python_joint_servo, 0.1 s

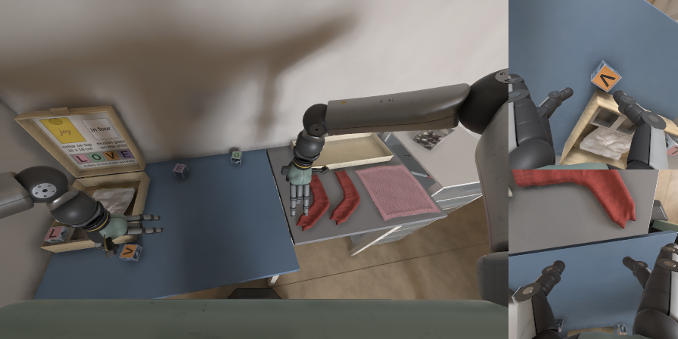R joints 99 29 -119 103 -62 6 -24, 499 -137 948, -3 6 -100, -99 -11 3, 90, tips 0 -54 145, 23 99 132, 0 53 146, -23 103 129. L joints 95 86 -120 126 -69 -14 67, 327 411 917, -1 0 -100, -50 87 0, 62, tips 0 41 145, 23 -101 131, 0 -39 147, -23 -102 129. Torso joints 827. Base. Head 0 52. Camera 130 2 1547, 61 0 -79, 0 -100 0
right.servo_j([1.736, 0.514, -2.079, 1.793, -1.077, 0.099, -0.424])
right.gripper.move(0.090)
right.move_thumb(0.000, -0.054, 0.145)
right.move_index(0.023, 0.099, 0.132)
right.move_middle(0.000, 0.053, 0.146)
right.move_ring(-0.023, 0.103, 0.129)
left.servo_j([1.656, 1.496, -2.088, 2.196, -1.210, -0.238, 1.178])
left.gripper.move(0.062)
left.move_thumb(0.000, 0.041, 0.145)
left.move_index(0.023, -0.101, 0.131)
left.move_middle(0.000, -0.039, 0.147)
left.move_ring(-0.023, -0.102, 0.129)
torso.move(0.827)
base.move(0.000, 0.000, 0.000)
head.move(0.000, 0.909)

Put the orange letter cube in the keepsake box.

right.move_index(0.023, 0.103, 0.128)
left.servo_j([1.647, 1.516, -2.083, 2.197, -1.211, -0.240, 1.026])
left.gripper.move(0.063)
left.move_thumb(0.000, 0.040, 0.145)
left.move_index(0.023, -0.103, 0.128)
head.move(0.000, 0.910)
